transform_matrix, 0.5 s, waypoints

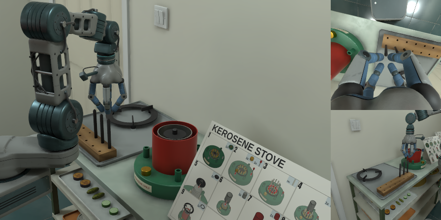R 435 -42 193, 0 0 -100, 71 70 0, 22, tips 0 -20 157, 20 0 158, 0 21 157, -20 0 158. Camera -439 -1031 752, 70 59 -40, 65 -76 2
matrix: -0.699 0.715 -0.004 0.435 0.715 0.699 -0.001 -0.042 0.002 -0.003 -1.000 0.193; gripper: 0.022; thumb: 0.000 -0.020 0.157; index: 0.020 0.000 0.158; middle: 0.000 0.021 0.157; ring: -0.020 0.000 0.158

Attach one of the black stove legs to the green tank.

matrix: -0.699 0.715 -0.002 0.435 0.715 0.699 0.001 -0.041 0.002 -0.001 -1.000 0.148; gripper: 0.021; middle: 0.000 0.020 0.158
